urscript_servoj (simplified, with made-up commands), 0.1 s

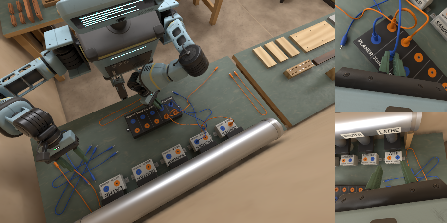R joints 124 74 -79 118 -100 75 -144, 528 -355 290, 61 10 -78, 16 -99 0, 46. L joints 130 -4 -119 125 75 -94 166, 359 57 74, 49 38 -79, 61 -79 0, 10. Torso joints 421. Base. Camera 725 -95 935, -34 19 -92, 45 89 2
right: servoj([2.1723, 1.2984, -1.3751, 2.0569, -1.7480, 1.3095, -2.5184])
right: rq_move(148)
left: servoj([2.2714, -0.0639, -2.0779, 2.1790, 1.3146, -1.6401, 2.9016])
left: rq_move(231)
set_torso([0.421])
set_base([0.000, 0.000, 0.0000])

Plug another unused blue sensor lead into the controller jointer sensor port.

left: servoj([2.2695, -0.0628, -2.0790, 2.1812, 1.3125, -1.6345, 2.8944])
left: rq_move(255)
